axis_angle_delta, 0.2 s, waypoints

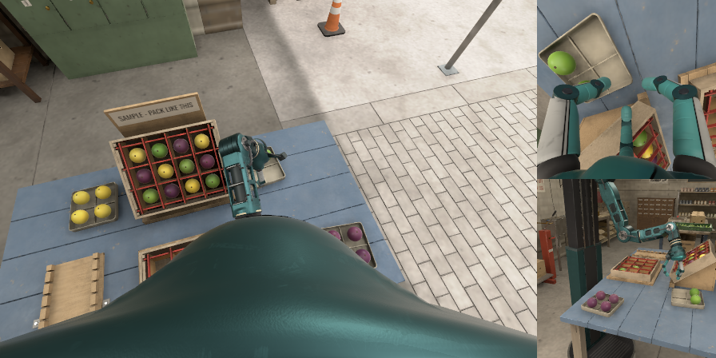R 513 40 122, -1 0 -100, -81 59 1, 54, tips 0 -35 153, 30 17 152, -31 18 153. Base. Camera 94 -1 868, 47 -1 -88, -1 -100 0

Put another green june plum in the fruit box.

position: 9.3 2.9 2.0; rotation: -0.05 -0.10 -0.99 4.8; gripper: 5.3; index: 0.0 0.0 0.0; middle: 0.0 0.0 0.0
base: 0.0 0.0 0.0
